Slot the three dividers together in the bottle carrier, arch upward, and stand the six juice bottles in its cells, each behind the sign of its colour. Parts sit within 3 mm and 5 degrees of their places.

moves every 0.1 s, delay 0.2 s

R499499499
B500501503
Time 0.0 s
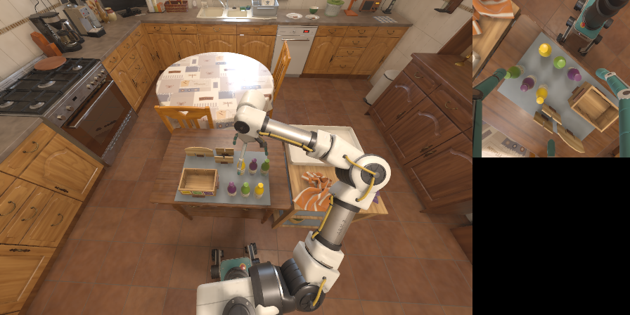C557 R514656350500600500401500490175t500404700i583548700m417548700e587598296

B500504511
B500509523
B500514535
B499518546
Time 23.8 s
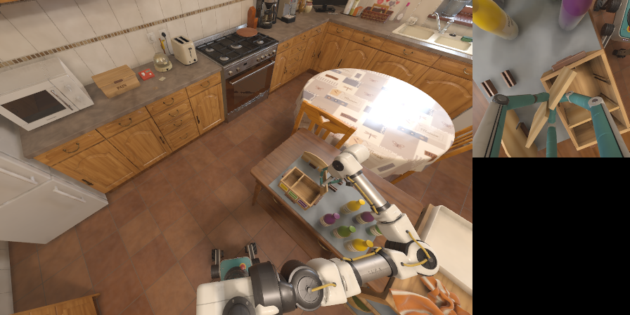C557 R622709335500600500405500531000t500491698i504504697m496504697e642655247

R469499494500526500500
R470499494500526500500i476479485m524479485
R472498494500525500500
R475498495500522500500
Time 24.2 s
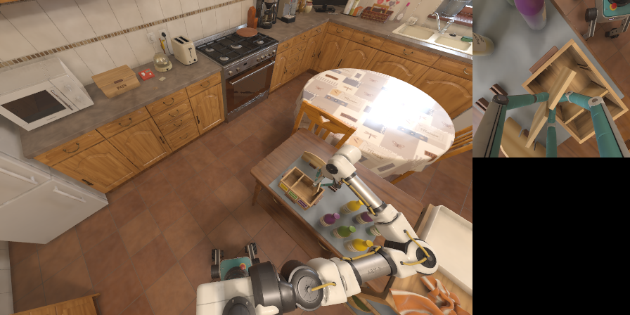C557 R614709334500600500415500553000t500490698i504503697m496503697e642655248

R479498496500518501500
R484498497500513501500
hold
R495499498500504500500t500527488i477478485m523479485
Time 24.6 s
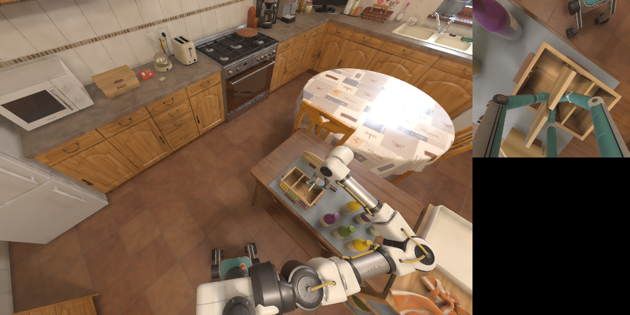C557 R606709333500600500432500573000t500490698i504503697m496503697e642654249

hold
hold
hold
hold
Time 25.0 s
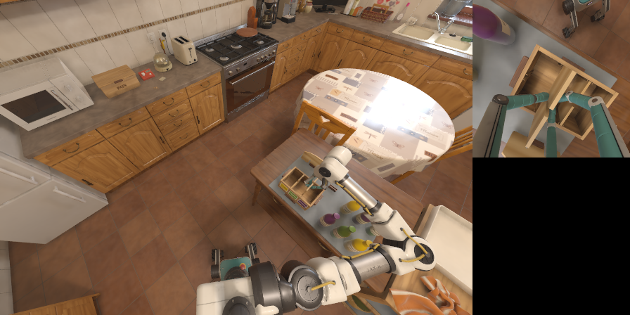C557 R605709333500600500436499576000t500490698i504503697m496503697e642654250

R499500499
R498502500500501499500
R498506500i478478486m522478486
R498510499
R499514499
R500518499
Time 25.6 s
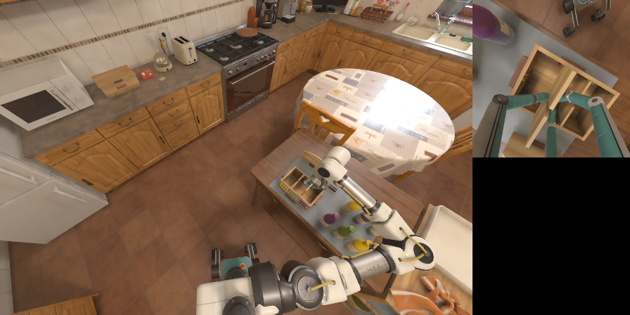C557 R604710333500600500436500577000t500490698i504503697m496503697e642654250

R500524499
R499530499
R500536498
R500538498i479478486m521478486
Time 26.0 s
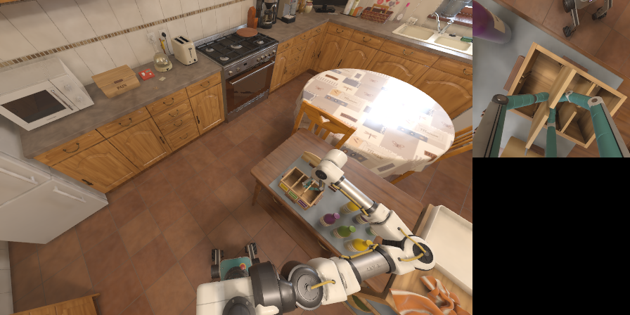C557 R605716333500600500436500577000t500490698i504503697m496503697e642655250

R499535498
R499530498
R499523499
R499517498
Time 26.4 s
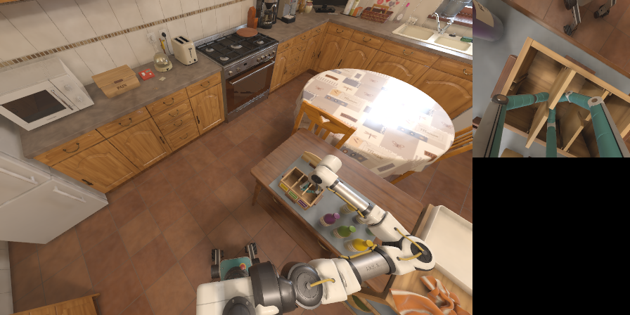C557 R605727333500600500436500577000t500490698i504503697m496503697e642656249

R499510499
Ri480478487
hold
hold
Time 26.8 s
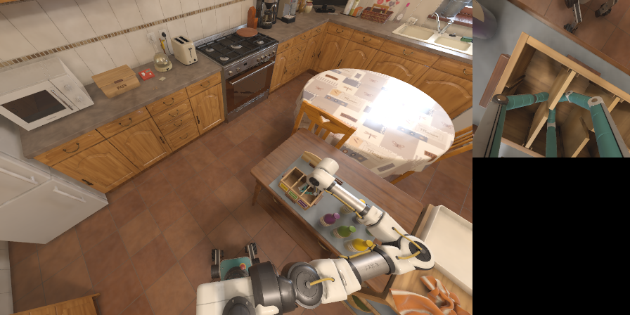C557 R605732333500600500436500577000t500490698i504502697m496503697e642657249

Rt500515494i490489494m510489494
R500501498t500501500i499500500m500500501
Rt500499500i501500500m499500500
R500500498t500499500i501501500m499501500
R499498499t500498500i502500500m499500499
R499495499t500498500i502500500m498500500
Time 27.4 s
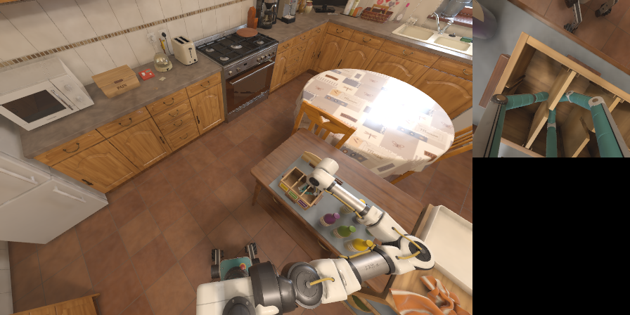C557 R605732333500600500436500577004t500488698i505504698m495504698e642657249

R499486499t500492501i510504501m490504501
R499475499i512506501m487506502
R499459499t500496501i509505502m490505502
R499449501501498500500i503502501m497502501
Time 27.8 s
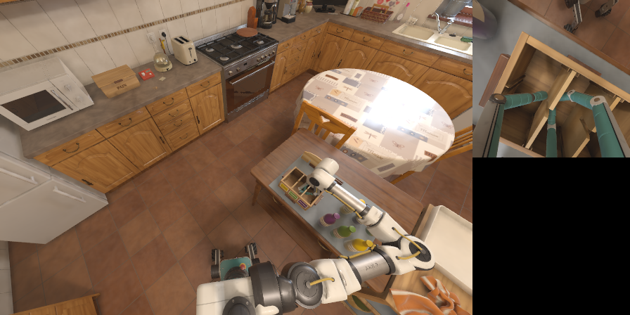C557 R605732333500600500436500577008t500486698i507505698m493505697e642657248

R503449507500492500500
R508457515500485500500t500496500i502501500m498501500
R512471522500479500500t500496500
R515483526500476500500
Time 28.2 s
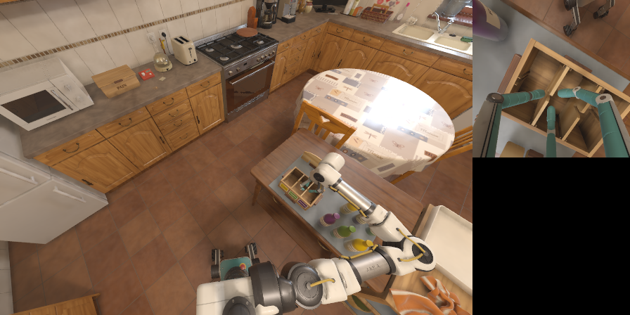C557 R605718334500600501435500576027t500480699i518510699m482510699e642655249

R516492527500474500500i501501500
R517495528500473499500
R517497528500473499500
R517497528500473499500
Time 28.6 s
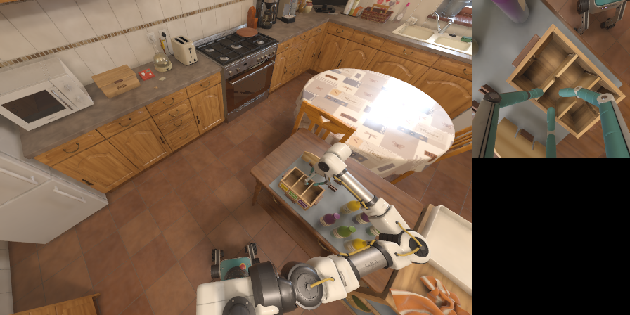C557 R609712341500600500419499559033t500476699i520511700m480511700e641654255

R517497528500473499500
R517497528500473500500
R517497529500473500500e491496522
R517497529501473500500
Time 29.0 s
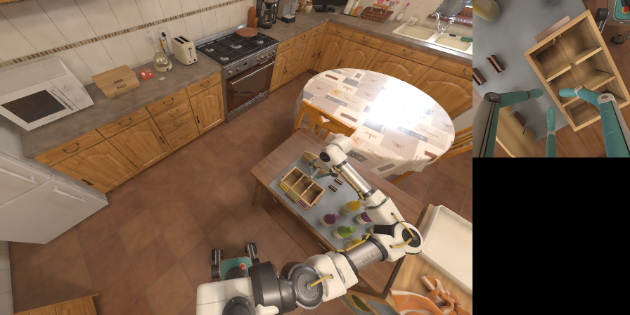C557 R615711349500600500406500533034t500476699i520512700m480511700e638654261

R517496529501473499500
R517496528501473499500
R517497528500473499500
R517497528500473500500
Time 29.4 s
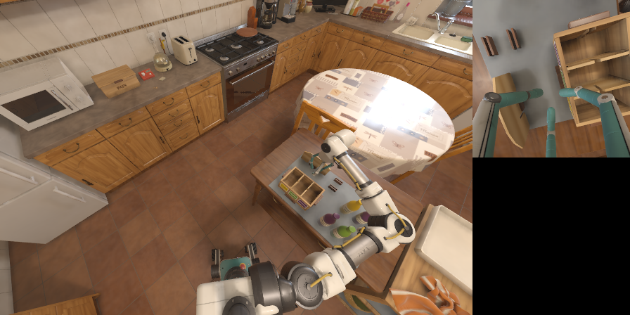C557 R621711359500600500400500505034t500476699i520512700m480511700e636653268

R517497528500473500500
R517497528501473500500
R516497528501473499500
R516497528501473499500
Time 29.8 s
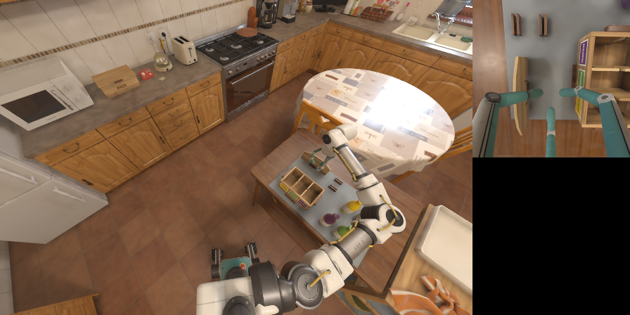C557 R627710367499600499403499477034t500476699i520512700m480511700e632653276

R515496526501474499500
R514497523500477499500
R510497518500482499500
R507497513500487499500
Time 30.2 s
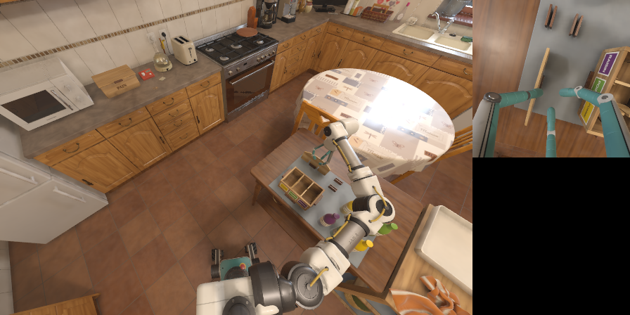C557 R632710376500600500413500451034t500476699i520512700m480511700e627652284

R504497507501492499500
hold
R500498499501498500500
hold
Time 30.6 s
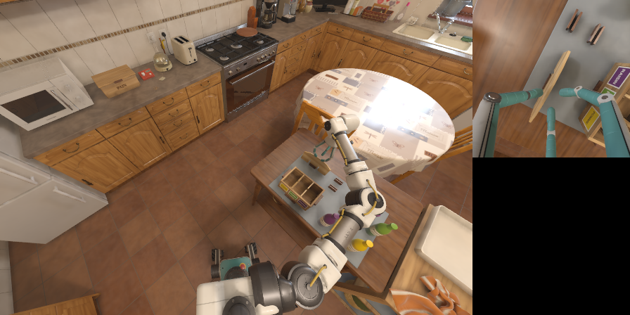C557 R635709381500600499423500437034t500476699i520512700m480511700e622652290

hold
hold
hold
hold
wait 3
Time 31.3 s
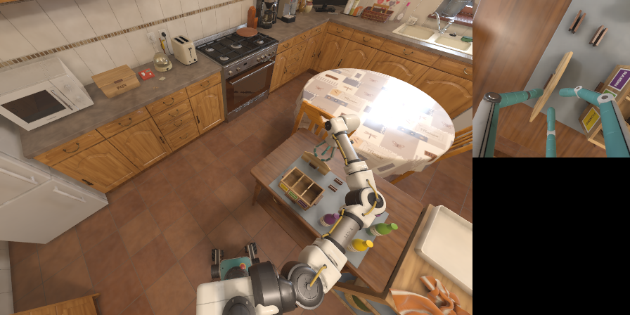C557 R636709381500600500424500435034t500476699i520512700m480511700e623652290

R499503499e497500504
R499510499e498501503
R499519499
R499525498
R499525498
R499521498t500502500i498498500m503499500
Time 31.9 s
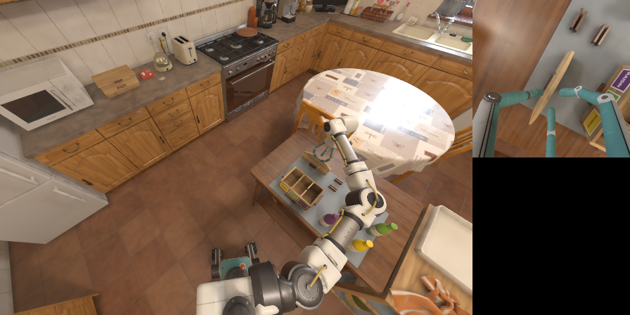C557 R636713382500600500424500435034t500476699i520512700m480511700e623652290

R499513498t500508500i493496500m507496500
R498507499t500512500i490494500m510494500
R498502499t500511500i490495500m509495500
Rt500507498i491495497m509495497
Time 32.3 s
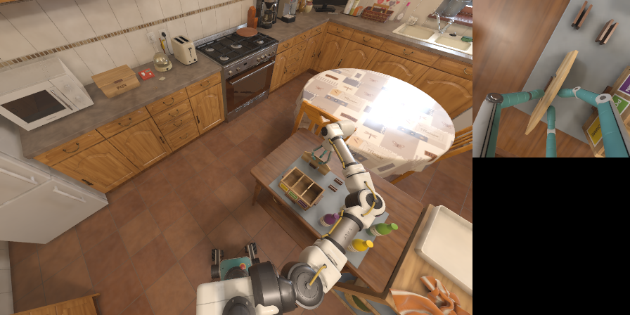C557 R636720381500600500424500435024t500482699i516509700m484509700e623654289

Rt500501500i499499500m501499500
Rt500505498i495496498m505497498
Rt500512496i488492495m511492495
Rt500520492i478486489m521486489
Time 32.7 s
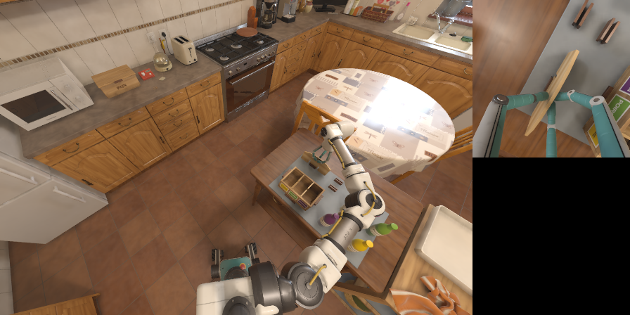C557 R636720381500600500424500435008t500488699i508505699m492505699e623654289

R499497498t500520492m519486490
R499492498t500518493i484487492m517487492
R499485498t500516494i486488493m515488493
R498472497m514488493
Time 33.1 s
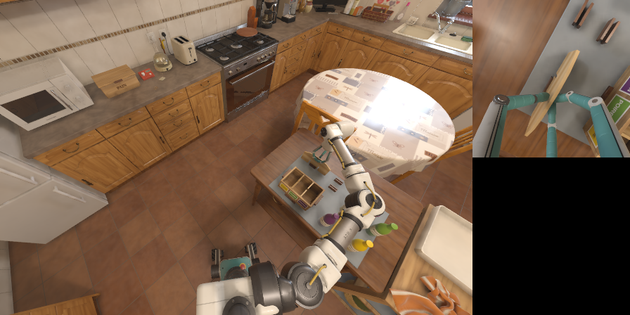C557 R636720381500600500424500435001t500491698i504504697m495504697e623655289

R494461493t500515494i487488493m513488493
R484457480t500515495i488488494
R472459465t500519493i485486492m516486492
R463464453t500527488i475481485m525481485
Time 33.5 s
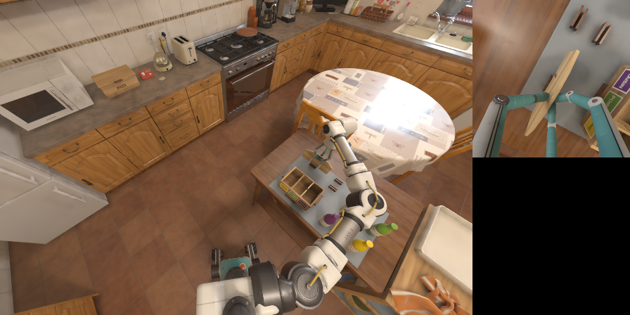C557 R635713381500600500424500436001t500490698i504504698m495504698e623653289

R458468446t500528487i474480484m526480484e525495462
R455470443t500528487i474479484
R454472442m526479484
R453478441
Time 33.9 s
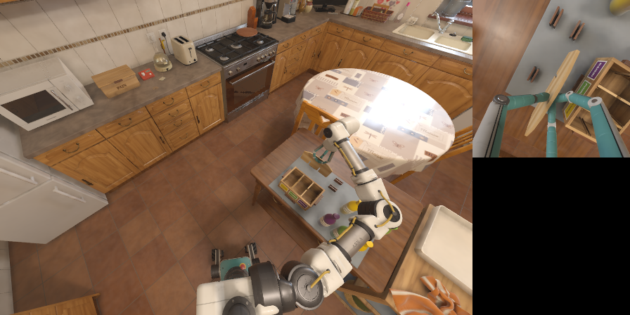C557 R624702368501600501424501435000t500491698i504504698m496504697e630651279

R453485441
R456492444
R460497448t500527488i475478484m525478484
R468499458
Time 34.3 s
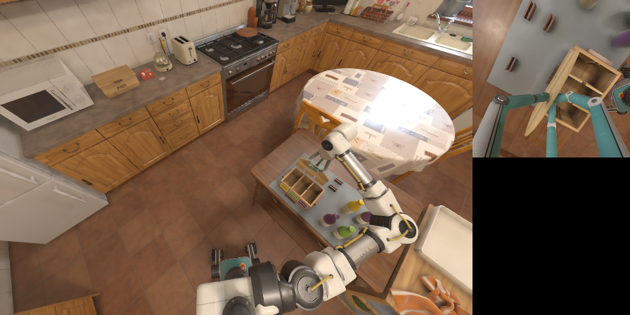C557 R610696351501600501424501435000t500491698i504504698m496504697e636650268

R476500469
R484499481
hold
Ri476478485
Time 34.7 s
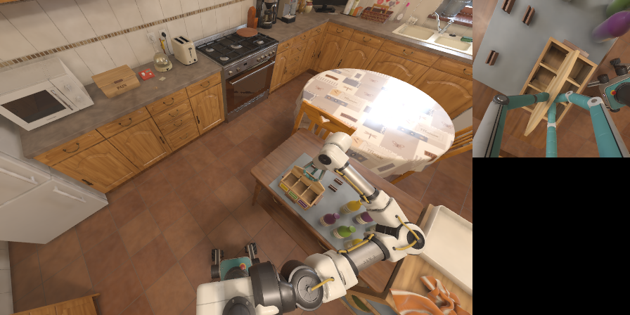C557 R601696339501600501424501435000t500491698i503503697m496503697e639651261

hold
hold
Ri477477485m524478485
R499499499
R500501499499500501500
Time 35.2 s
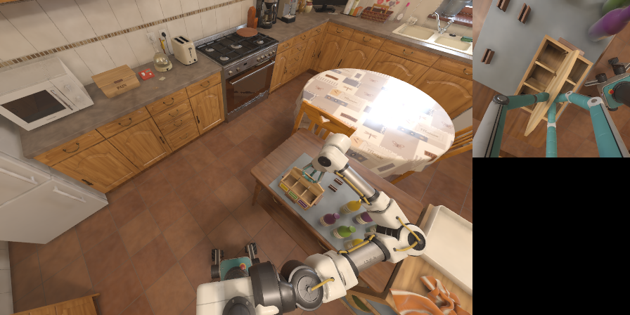C557 R599696338500600500424500435000t500491698i504503698m496503697e639651260

R501503499
R501506498
R501508498
R500510498500499500500i478477485m523478485
